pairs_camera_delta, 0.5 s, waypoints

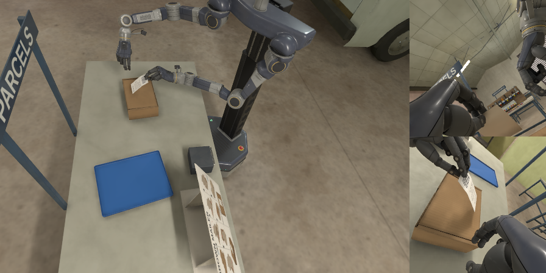R -445 -414 1429, -15 58 80, 2 81 -58, 30, tips 15 24 124, 24 69 126, 6 70 125, -10 40 66, -21 39 59. L -315 -321 1341, -92 38 5, 25 48 84, 0, tips 15 -41 123, 23 -52 125, 6 -52 125, -10 -43 56, -22 -42 51. Base. Camera 1117, 15 -58 -80

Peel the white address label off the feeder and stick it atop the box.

R: position x=+1 y=+0 z=+0 grip=+1 thumb thumb_x=+0 thumb_y=+0 thumb_z=+0 index index_x=+0 index_y=+0 index_z=+0 middle middle_x=+0 middle_y=+0 middle_z=-1 ring ring_x=+0 ring_y=+0 ring_z=+0 little little_x=-1 little_y=+0 little_z=+0 | L: position x=-9 y=-6 z=+9 rotation rx=+0.1 ry=-1.5 rz=+0.9 thumb thumb_x=+3 thumb_y=-10 thumb_z=-4 index index_x=-1 index_y=+7 index_z=-3 middle middle_x=+0 middle_y=+5 middle_z=-3 ring ring_x=+0 ring_y=+0 ring_z=+0 little little_x=+0 little_y=+0 little_z=+0 | base forward=+0 left=+0 turn_left=+0.0
